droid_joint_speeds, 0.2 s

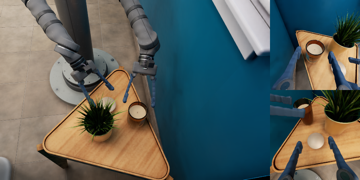R joints -3 -9 -16 71 16 -33 165, 488 16 538, 60 35 -72, 51 -86 0, 100. L joints 4 -4 8 69 62 -40 119, 590 150 591, 74 -40 -54, -48 -88 0, 104. Camera 906 -58 1317, -44 25 -86, 35 93 9

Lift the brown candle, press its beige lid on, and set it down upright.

[0.37, 0.00, -0.16, -0.70, -0.12, 0.43, 0.11, 0.22, 0.49, 0.03, -0.02, -1.12, 0.82, 0.42, -1.18, 0.18]
